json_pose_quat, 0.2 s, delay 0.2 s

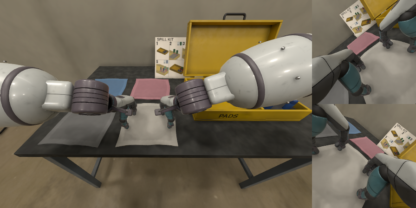R 607 -54 25, 2 0 -100, 97 23 1, 62, tips 21 17 153, 30 99 154, 6 99 155. L 600 128 33, 3 -1 -100, -98 18 -3, 62, tips 21 -17 153, 30 -99 155, 6 -99 154. Base. Head 0 42. Camera 263 0 431, 74 0 -67, 0 -100 0
{"right": {"position": [0.607, -0.054, 0.025], "rotation": [0.006, 0.620, 0.784, 0.005], "gripper": 0.062, "thumb": [0.021, 0.017, 0.153], "index": [0.030, 0.099, 0.154], "middle": [0.006, 0.099, 0.155]}, "left": {"position": [0.600, 0.128, 0.033], "rotation": [0.008, -0.639, 0.769, -0.012], "gripper": 0.062, "thumb": [0.021, -0.017, 0.153], "index": [0.030, -0.099, 0.155], "middle": [0.006, -0.099, 0.154]}, "base": [0.000, 0.000, 0.000], "head": [0.000, 0.734]}

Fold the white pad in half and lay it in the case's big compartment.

{"right": {"position": [0.607, -0.054, 0.020], "thumb": [0.022, 0.017, 0.153]}, "left": {"position": [0.600, 0.128, 0.027], "thumb": [0.021, -0.016, 0.153]}}
